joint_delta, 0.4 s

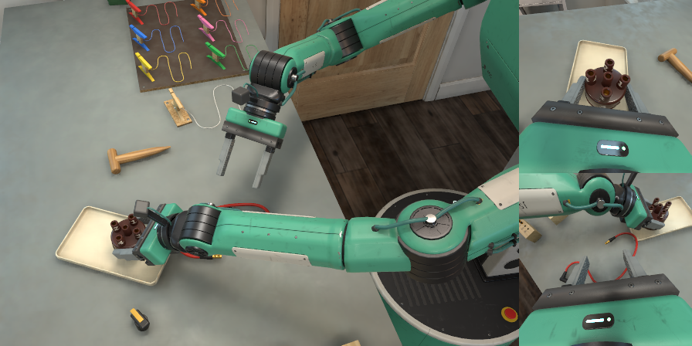R joints 56 9 -49 85 -127 66 -4, 710 98 142, 40 63 -66, 85 -53 0, 66. L joints 77 17 -95 41 -81 20 -12, 936 142 41, 72 -39 -58, -47 -88 1, 73. Torso joints 588. Camera 761 680 875, -10 -62 -78, -99 14 1

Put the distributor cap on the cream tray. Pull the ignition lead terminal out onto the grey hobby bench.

R500499500497501499498500 L485489514477512497469490
